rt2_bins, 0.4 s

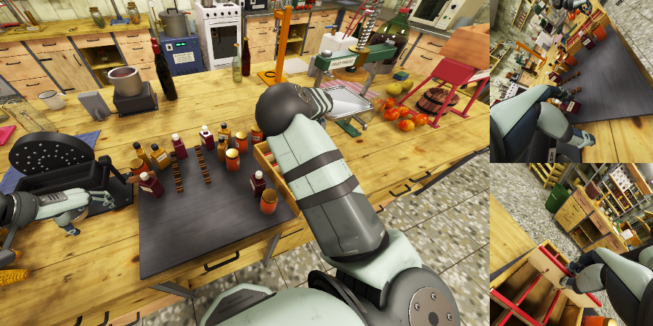R 379 -378 126, 1 -6 -100, -100 -6 0, 1, tips 13 32 105, 20 45 106, 5 46 105, -8 36 49. L 425 249 207, 1 0 -100, -54 84 0, 70, tips 12 2 105, 20 -80 105, 6 -81 105, -8 -34 55. Base. Head -21 50. Camera 126 -27 628, 60 -23 -77, -36 -93 0

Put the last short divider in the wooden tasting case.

0 128 128 113 127 127 128 255 128 132 126 128 127 128 128 127 128 128 128 127 128 128 128 128 128 128 33 128 128 128 128 128 128 128 128 128 128 128 128 128 128 128 128 128
